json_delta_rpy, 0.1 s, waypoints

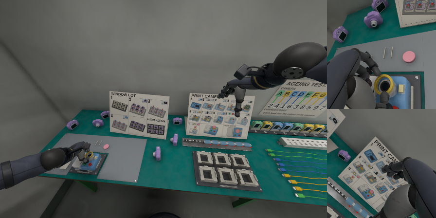R 451 -308 387, 0 0 -100, 100 0 0, 96, tips 15 -12 123, 21 106 124, 4 106 125, -13 107 122, -28 104 102. L 471 368 73, 4 -11 -99, -95 -32 0, 20, tips 17 -22 107, 17 -69 108, 6 -45 63, -10 -42 56, -22 -42 51. Base. Camera 134 -9 657, 76 -8 -65, -11 -99 0

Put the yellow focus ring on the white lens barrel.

{"right": {"position": {"x": -0.3, "y": 0.3, "z": 0.3}}, "left": {"position": {"x": 0.4, "y": 2.0, "z": -6.0}, "rotation": {"roll": 0.1, "pitch": -0.1, "yaw": 0.0}, "grip": 0.04, "thumb": {"thumb_x": 0.0, "thumb_y": -7.5, "thumb_z": -2.8}, "index": {"index_x": 0.6, "index_y": 9.3, "index_z": -3.8}, "middle": {"middle_x": 0.0, "middle_y": -0.1, "middle_z": 0.0}, "ring": {"ring_x": -0.1, "ring_y": 0.6, "ring_z": 0.7}, "little": {"little_x": 0.3, "little_y": 0.0, "little_z": -0.1}}}
